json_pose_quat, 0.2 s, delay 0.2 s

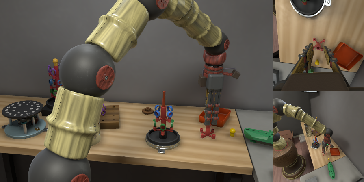R 456 -500 78, 0 0 -100, 100 -9 0, 36. Base. Camera -527 -82 606, 91 -14 -38, -15 -99 0
{"arm": {"position": [0.456, -0.500, 0.078], "rotation": [0.002, 0.737, 0.675, -0.001], "gripper": 0.036}, "base": [0.000, 0.000, 0.000]}

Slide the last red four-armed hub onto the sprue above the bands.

{"arm": {"position": [0.455, -0.499, 0.046], "rotation": [0.002, 0.737, 0.676, -0.001]}}
